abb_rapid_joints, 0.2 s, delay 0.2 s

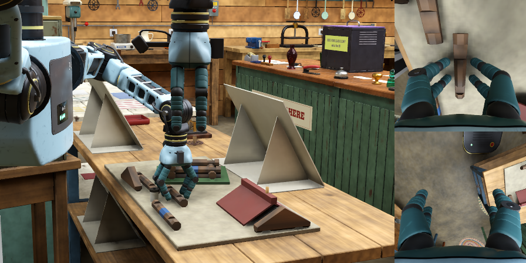R joints -8 132 30 115 -45 86 128, 376 -257 348, 0 0 -100, 0 100 0, 112, tips 19 -66 131, 19 66 131, -19 66 131, -19 -66 131. L joints 82 88 -108 126 -106 70 61, 336 343 31, 0 0 -100, 94 34 0, 35, tips 19 26 131, 19 -26 131, -19 -25 131, -19 25 131. Torso joints 671. Base. Camera 384 -1210 516, 1 98 -20, 100 0 1
T_ROB_R: MoveAbsJ [-8.1,132.3,29.6,115.0,-45.0,86.2,127.9], vmax, fine, tool0;
T_ROB_R: g_MoveTo 111.7;
T_ROB_R: Set_thumb [18.6,-65.9,131.2];
T_ROB_R: Set_index [18.6,65.7,131.2];
T_ROB_R: Set_middle [-18.6,65.7,131.2];
T_ROB_R: Set_ring [-18.6,-65.7,131.2];
T_ROB_L: MoveAbsJ [81.7,87.9,-107.7,126.3,-106.2,69.5,61.2], vmax, fine, tool0;
T_ROB_L: g_MoveTo 35.0;
T_ROB_L: Set_thumb [18.7,25.5,131.2];
T_ROB_L: Set_index [18.6,-25.7,131.0];
T_ROB_L: Set_middle [-18.6,-25.4,131.4];
T_ROB_L: Set_ring [-18.6,25.3,131.0];
Set_torso [671.4];
Set_base [0.0,0.0,0.0];

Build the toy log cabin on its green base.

T_ROB_L: MoveAbsJ [81.5,87.8,-107.7,126.4,-106.4,69.3,61.4], vmax, fine, tool0;
T_ROB_L: g_MoveTo 22.4;
T_ROB_L: Set_thumb [18.7,17.0,128.7];
T_ROB_L: Set_index [18.6,-14.3,127.5];
T_ROB_L: Set_middle [-18.6,-12.9,127.9];
T_ROB_L: Set_ring [-18.6,13.9,127.5];
Set_base [0.0,-0.2,0.0];
